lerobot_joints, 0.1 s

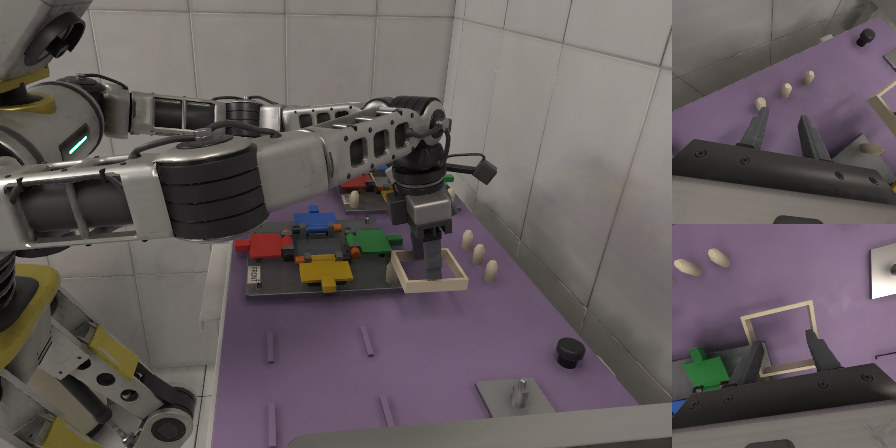R joints 101 20 -98 62 94 -84 -138, 598 -132 94, 18 0 -98, -1 -100 0, 59. L joints 79 16 -64 54 -106 60 -11, 686 47 83, 49 -46 -74, -69 -73 -1, 42. Torso joints 331. Base. Camera 378 -732 461, 13 89 -44, 99 -13 3
{"right_j1.pos": 101.3, "right_j2.pos": 20.1, "right_j3.pos": -98.0, "right_j4.pos": 61.8, "right_j5.pos": 94.3, "right_j6.pos": -83.8, "right_j7.pos": -138.2, "right_grip.pos": 54, "left_j1.pos": 78.8, "left_j2.pos": 15.5, "left_j3.pos": -63.7, "left_j4.pos": 54.2, "left_j5.pos": -105.7, "left_j6.pos": 60.1, "left_j7.pos": -10.9, "left_grip.pos": 38, "t1.pos": 331.0, "forward.pos": 0.0, "left.pos": 0.0, "turn_left.pos": 0.0}

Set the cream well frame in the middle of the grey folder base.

{"right_j1.pos": 102.4, "right_j2.pos": 19.1, "right_j3.pos": -98.0, "right_j4.pos": 70.9, "right_j5.pos": 94.5, "right_j6.pos": -83.9, "right_j7.pos": -128.3, "right_grip.pos": 57, "left_j1.pos": 76.3, "left_j2.pos": 16.5, "left_j3.pos": -66.0, "left_j4.pos": 55.3, "left_j5.pos": -114.6, "left_j6.pos": 52.7, "left_j7.pos": 2.4, "left_grip.pos": 38, "t1.pos": 331.6, "forward.pos": -0.1, "left.pos": 0.0, "turn_left.pos": 0.0}
